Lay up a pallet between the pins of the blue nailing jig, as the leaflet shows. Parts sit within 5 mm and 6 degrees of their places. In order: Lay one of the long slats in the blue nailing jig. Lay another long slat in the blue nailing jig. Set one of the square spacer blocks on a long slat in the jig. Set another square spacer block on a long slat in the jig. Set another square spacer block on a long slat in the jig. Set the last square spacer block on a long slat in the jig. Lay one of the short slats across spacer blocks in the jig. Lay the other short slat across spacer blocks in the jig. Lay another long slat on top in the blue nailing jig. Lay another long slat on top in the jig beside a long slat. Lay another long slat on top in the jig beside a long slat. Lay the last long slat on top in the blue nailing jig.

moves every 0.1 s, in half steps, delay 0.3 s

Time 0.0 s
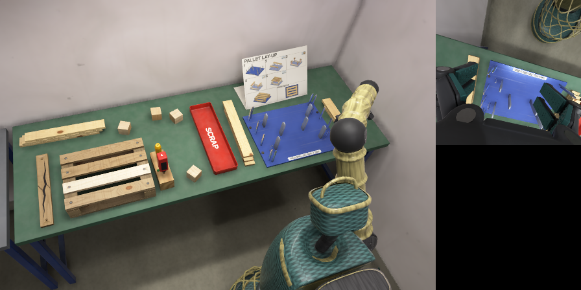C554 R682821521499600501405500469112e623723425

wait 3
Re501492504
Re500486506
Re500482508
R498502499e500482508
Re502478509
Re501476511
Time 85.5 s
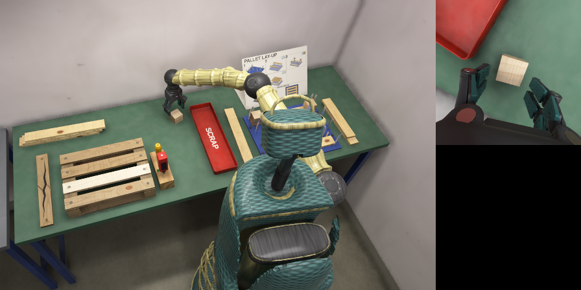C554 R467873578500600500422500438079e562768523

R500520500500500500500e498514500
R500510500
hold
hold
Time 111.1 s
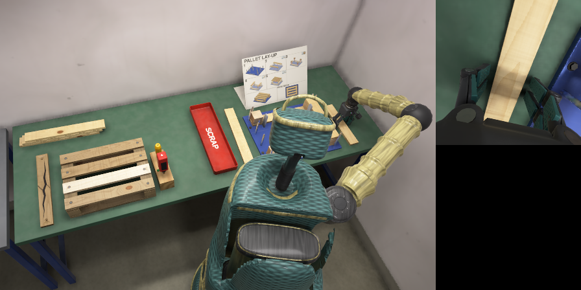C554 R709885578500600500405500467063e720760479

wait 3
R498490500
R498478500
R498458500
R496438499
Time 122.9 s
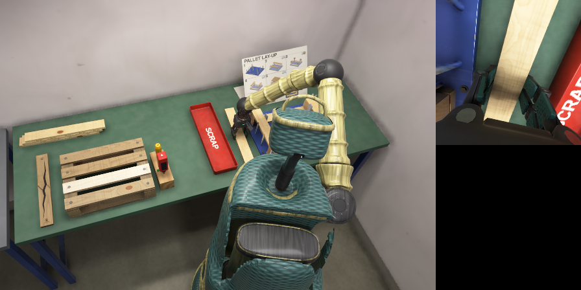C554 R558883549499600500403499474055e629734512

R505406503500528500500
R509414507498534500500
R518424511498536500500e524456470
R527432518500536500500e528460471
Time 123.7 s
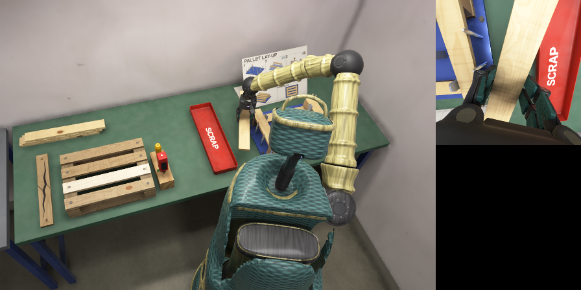C554 R563849552500600500401500513055e638712499

R562482537500536498500e527494490
R562490537500536500500
R566496536500536500500
R567498538500536498500
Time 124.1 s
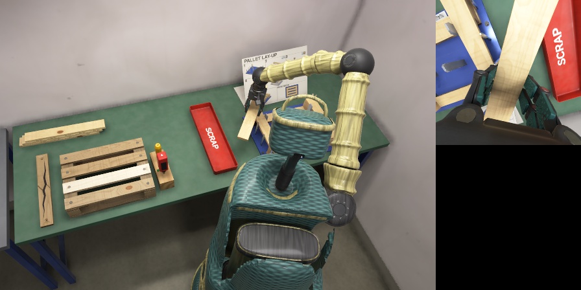C554 R575841559500600500408500540055e645708495

R567498538502536498500e518502497
R565498539502536498500
R564500537500536500500
R564500537500536500500
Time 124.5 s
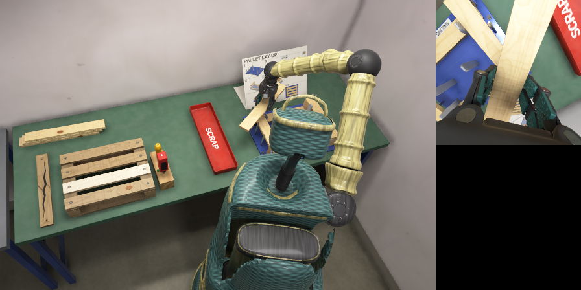C554 R589840567500600499423500564055e650709494

R564502537502536500500e516508502
R567504538502536498500e517512504
R573512541500534498500
R573520543500530500500
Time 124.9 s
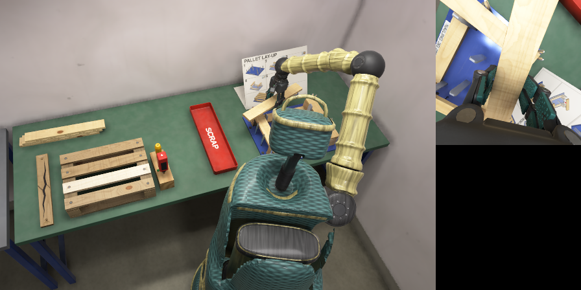C554 R604840576499600499443500582055e654710494

R564530537502520500500
R546536525502512498500
R524532512
R505522505e505516509
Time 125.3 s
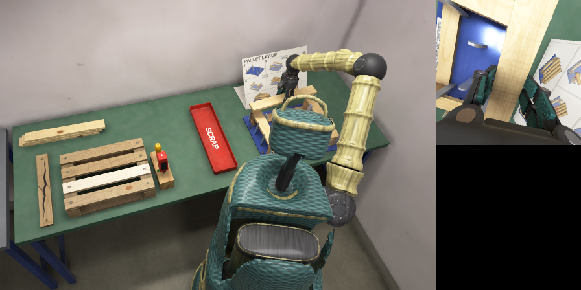C554 R619844585499600500465500594055e658716497

R500514500500500500500e507512507
R500508500
hold
R498500498
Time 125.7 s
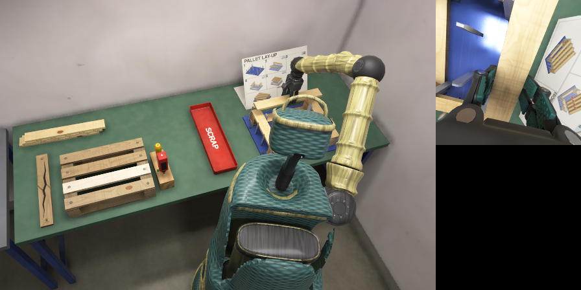C554 R624851588500600500468500595055e659720500

R498500498
hold
hold
hold
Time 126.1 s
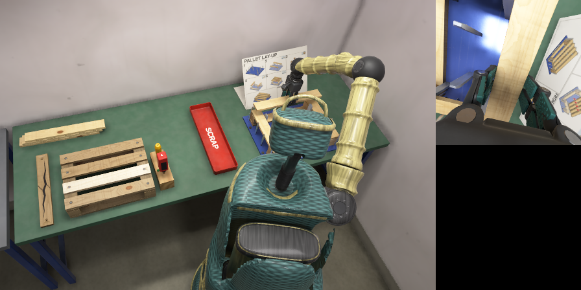C554 R624851588500600500468500595055e659720500

R498504498
R495512497
R495522497
R498526498
R498526498
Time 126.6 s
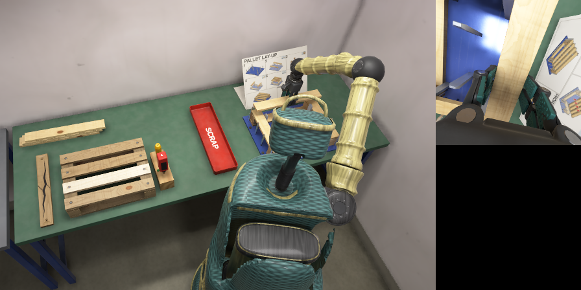C554 R624852588500600500468500595055e658721501

R500522500
R500520500
R500520498
R500518498
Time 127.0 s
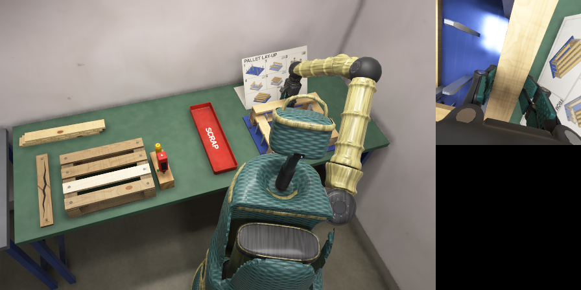C554 R623858587500600499468501595055e657724503

R498512500502500500500
R498506500
hold
hold
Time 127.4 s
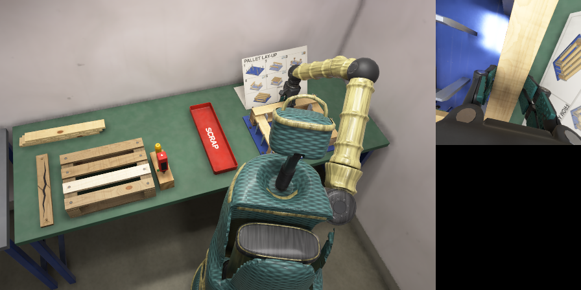C554 R623863587500600500468500595055e657726504

R500498500500500500500
hold
hold
R498498500
hold
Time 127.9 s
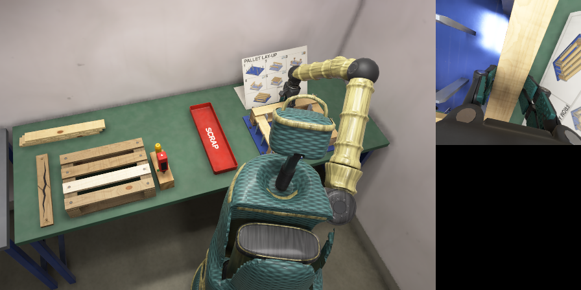C554 R623863588499600501468499595055e657726504

hold
R500500500500500500513
hold
hold
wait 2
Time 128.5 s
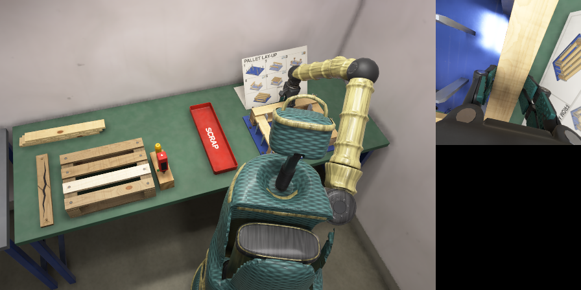C554 R623863588499600501469499595064e656726504

R498492498
R500482498
R500468498
R500460498
R506462497498494498500
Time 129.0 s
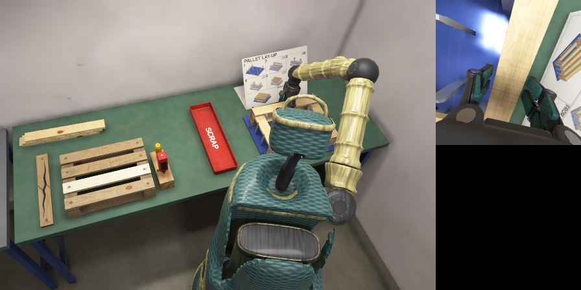C554 R623862588499600501469499595068e657725503

R514468496498486498503
R519476495500478500500e534494487
R519480495500472502500
R519482495500466500500
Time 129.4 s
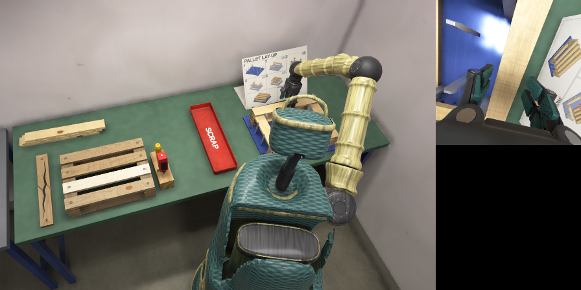C554 R624854587500600500465500594068e658720500

R516484496500464500500
R514484496500464500500
R516484496500462500500
R517484495500462500500e535506489
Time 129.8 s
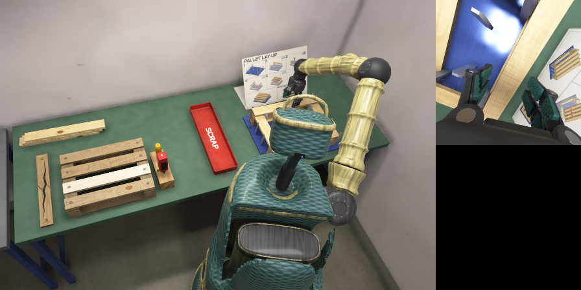C554 R628850586500600500445500584071e666720497

R517486495498464500503e537508488
R517486495498464500500e533508489
R516484496500464500500e530504487
R515484494500464500500e530504487
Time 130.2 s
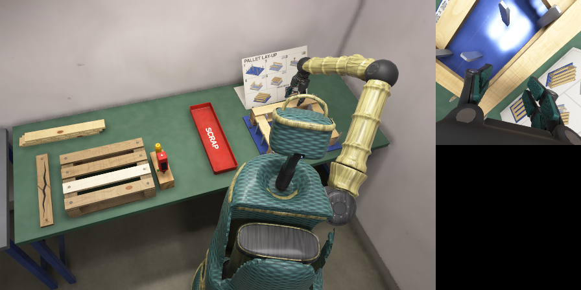C554 R632846585500600500424499565071e673721495

R517484493500464500500e530506487
R517486495500462500500e530506487
R517486495500464500500e528506488
R516486496500464500500e526506488
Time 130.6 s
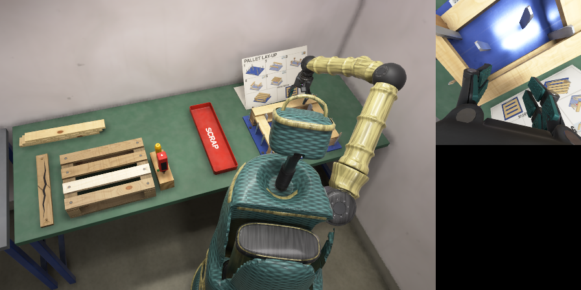C554 R636843584500600500409500541074e680722492

R516486496500464500503e526508488
R517486495500464500500e526506488
R517486495500464500500e526506488
R517484495500464500500e526508488
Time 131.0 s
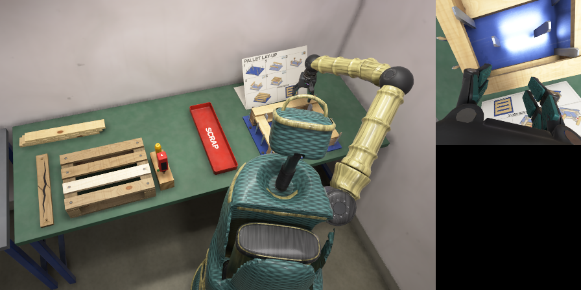C554 R640840583500600500401500515074e686723489

R517484495498466500500e526508488
R517484495500470500500e523506488
R519484495500474500500e520502487
R519486493500484500500e518500487
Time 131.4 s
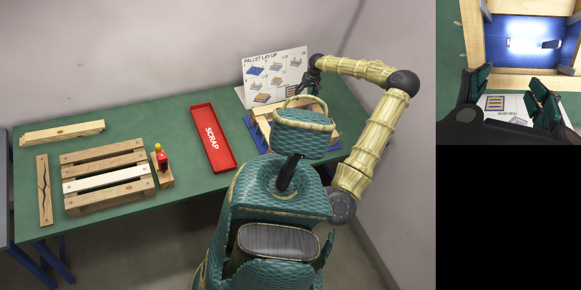C554 R644837582500600500401500487077e692724486

R515486494500492500500e512498488
R508492497e507500493
hold
hold
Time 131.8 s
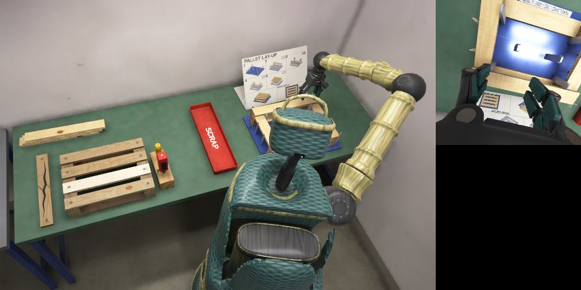C554 R648834581499600500404500471077e696724483

hold
hold
B500500502
B500500507
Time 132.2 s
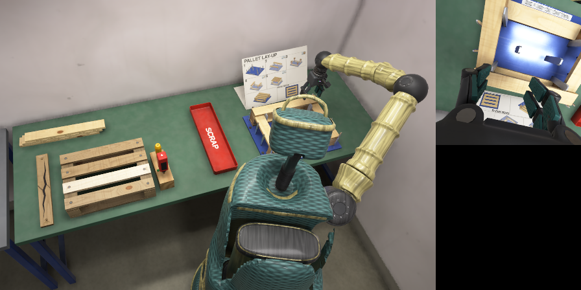C554 R649833581500600500404500470077e696725483

B500500513
B500500518
B500500523
B500500529
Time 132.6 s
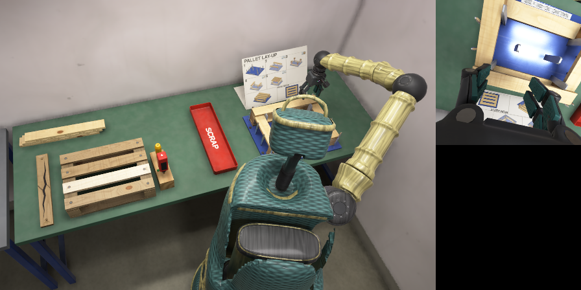C554 R645833583499600500405499469077e694725486

R496500500 B500500534
B500500539
B500500544
R498498500 B500500549
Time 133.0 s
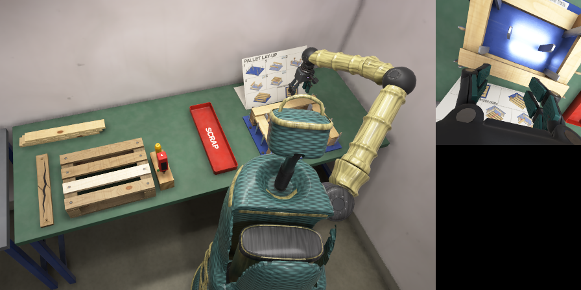C554 R627833588499600500408500461077e685725496

B500500553
R498498500500498500500 B500500557
B500500561
R496500497 B500500566
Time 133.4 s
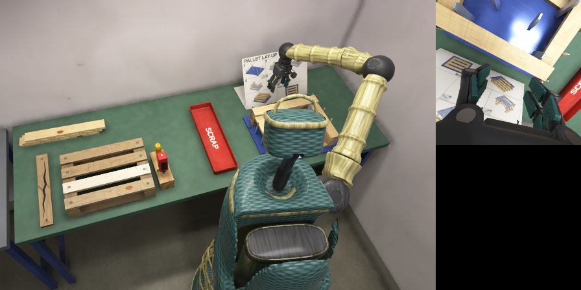C554 R597833595499600500415500448077e667725512

B500500569
B500500572
R498498499 B500500575
B500500578
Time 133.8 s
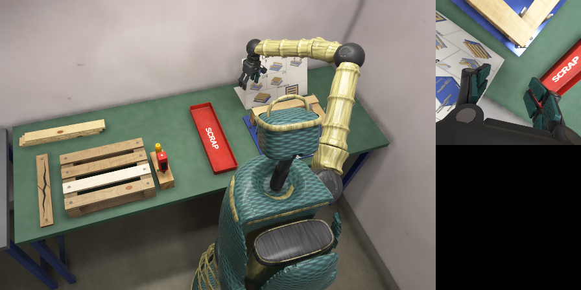C554 R554833596499600500427499432077e640725528

B500500580
B500500581
B500500584
B500500585
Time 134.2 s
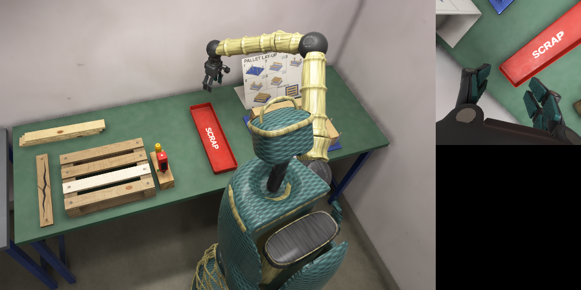C554 R505833587500600500445499417077e604725540

B500500585
B500500586
B500500586
B500500586
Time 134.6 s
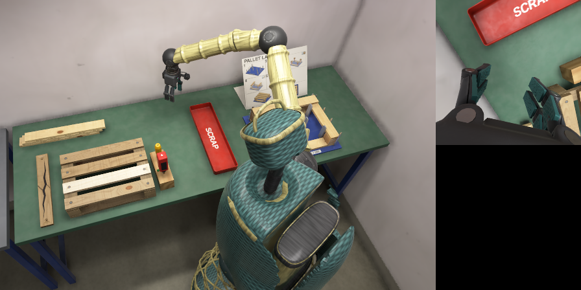C554 R455833563500600499468499405077e562725544

B500500586
B500500585
B500500584
B500500582
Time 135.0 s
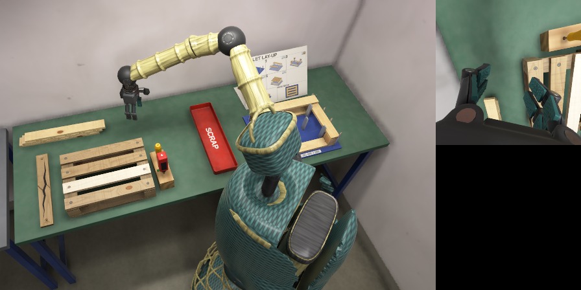C554 R412833528500600499493499400077e520725537

B500500581
B500500579
B500500575
B500500572
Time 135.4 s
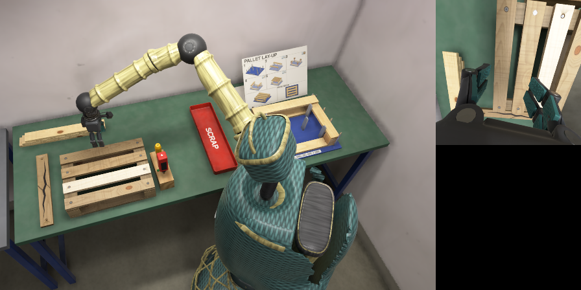C554 R380833484500600499519499402077e483725519

B500500569
B500500566
B500500562
B500500559
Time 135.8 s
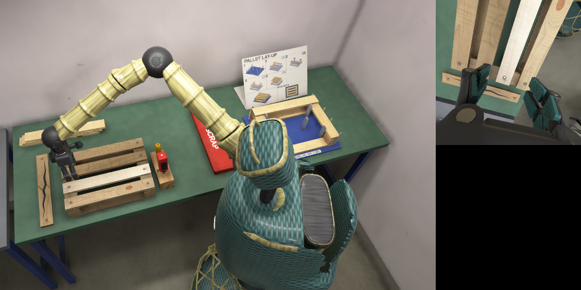C554 R362833440500600500540500408077e455725497

B500500554
R502500502 B500500550
B500500545
B500500541
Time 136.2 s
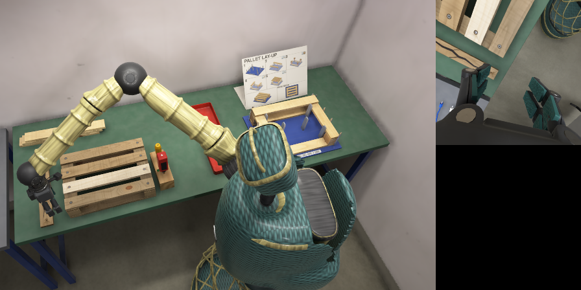C554 R355833402500600500555500417077e436725475

B500500535
B500500530
R501498502 B500500525
B500500520
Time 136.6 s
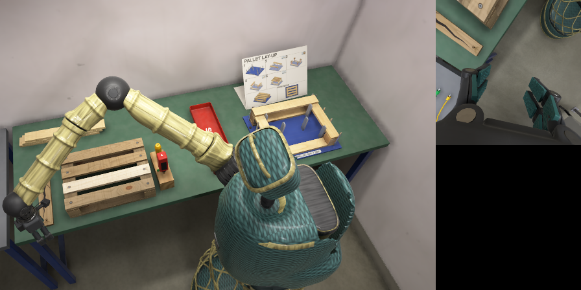C554 R354833375500600500565500424077e425725458

B500500514
R499500502 B500500508
B501500503
R502498501500502500500 B505500500
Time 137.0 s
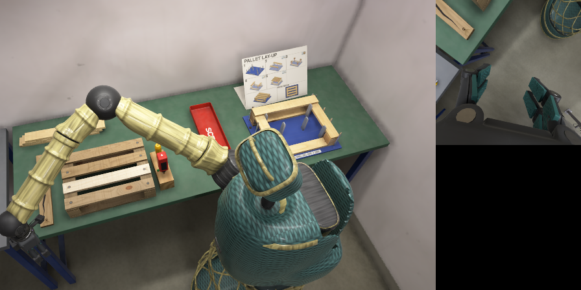C554 R355833362500600500570500429077e421724449

B513500499
R499502497 B522500499
B531500500
R496504499 B539500500
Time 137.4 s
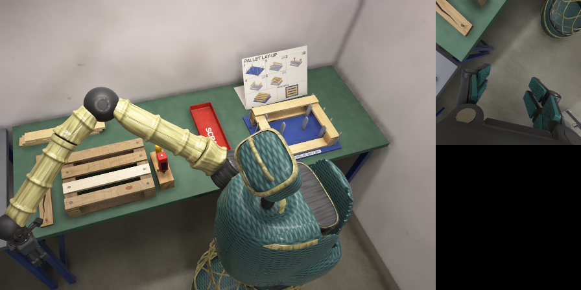C554 R353832361500600499570500428077e418724447

B546500499
B551500499
B556500499
B560500500
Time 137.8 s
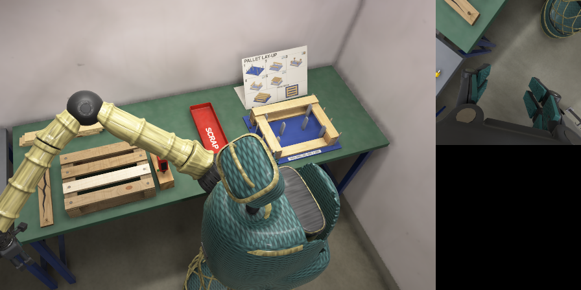C554 R338833355500600500570500428077e403724442

B563500500
B562500499
B561500499
B559500500
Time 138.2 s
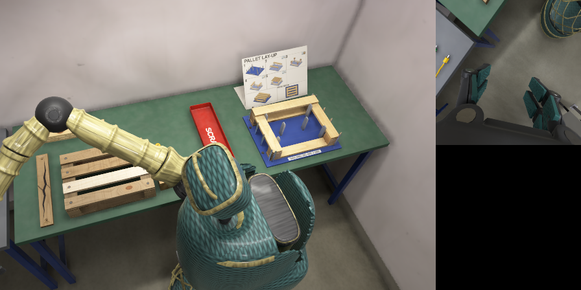C554 R314833346500600500570500428077e379724433

B556500500
B550500500
B544500500
B537500500
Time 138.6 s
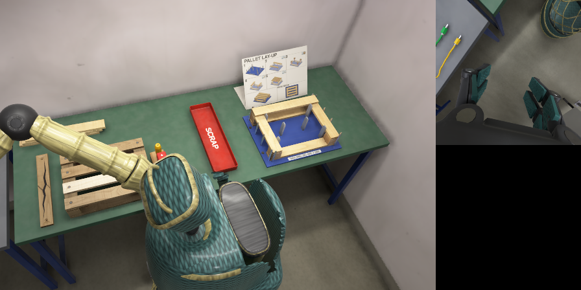C554 R290833337500600500569500428077e356724424

B529500500
B521500500
B512500500
B504500498
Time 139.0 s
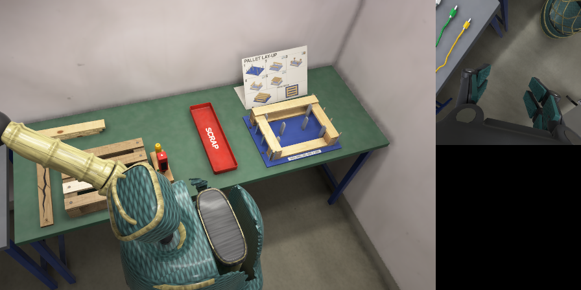C554 R274833331500600500569499428077e340724418

B500500492
B500500483
B500500472
R499502504 B499500463
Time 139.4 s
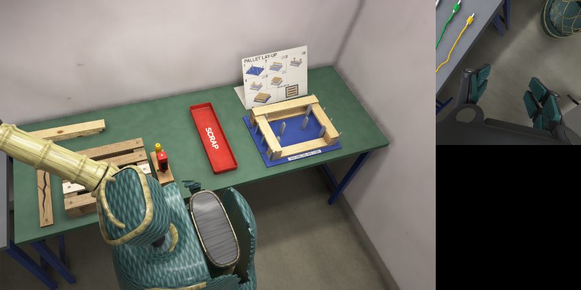C554 R271833333500600500569500427077e338724418

B499500454
R503496503 B500500446
B500500439
R500500500 B500500434
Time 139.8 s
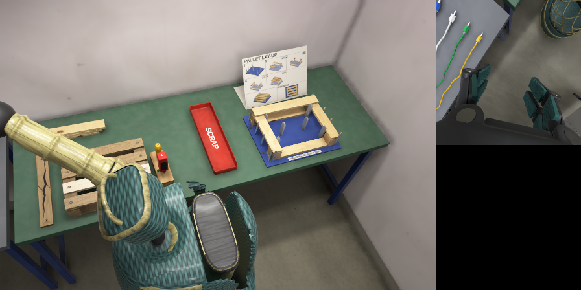C554 R271833356500600500561500420077e346724434

R500500502 B500500428
R502498502 B500500423
B500500421
B500500419
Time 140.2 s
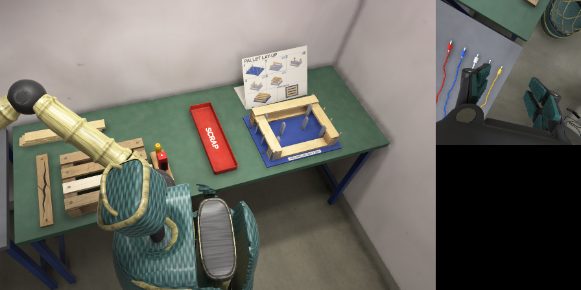C554 R276833399500600500544500410077e366724460

B500500420
B500500421
B500500422
B500500426
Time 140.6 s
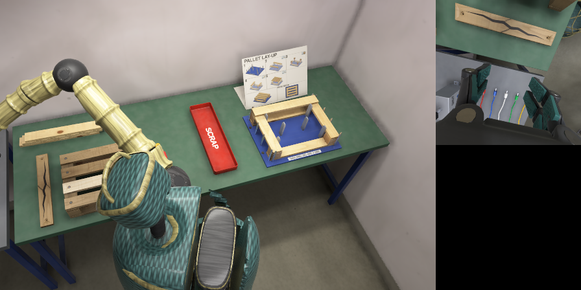C554 R294833448500600499521499402077e396724486

B500500431
B500500437
B500500443
B500500451
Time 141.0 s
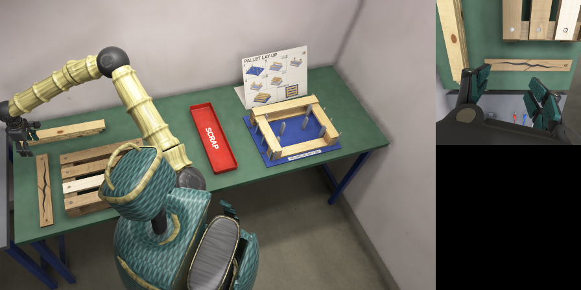C554 R321833488500600499498499400077e429724502

R498500497 B500500460
B500500469
B500500478
R498498497 B500500488
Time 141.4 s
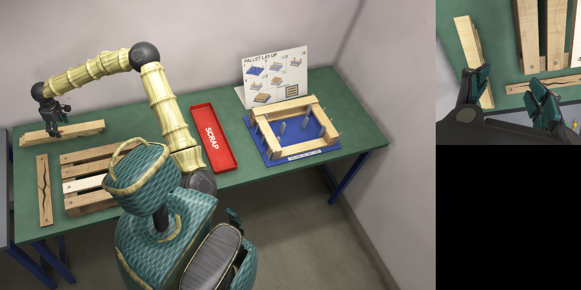C554 R344833511499600499483499401077e452724509

R496498495
hold
hold
R500500500
